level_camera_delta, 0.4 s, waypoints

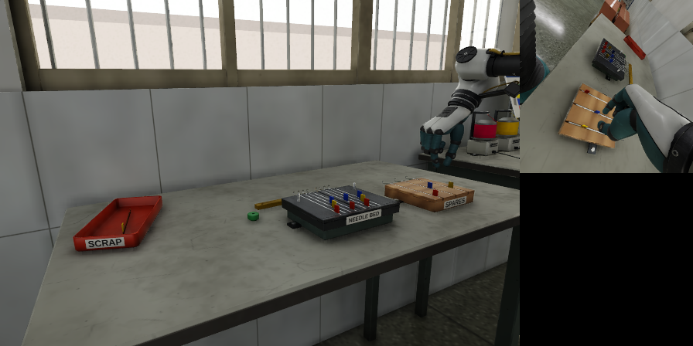R 444 172 773, 0 100 0, -96 0 -29, 6, tips 15 32 124, 15 63 126, 6 43 74, -10 40 66, -21 39 59. Base. Camera 267, -1 23 97, 100 4 0

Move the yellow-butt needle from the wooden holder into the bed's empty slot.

R524505489500487499501t500500500i500500500m500500499r500500500l500500500 B500500500
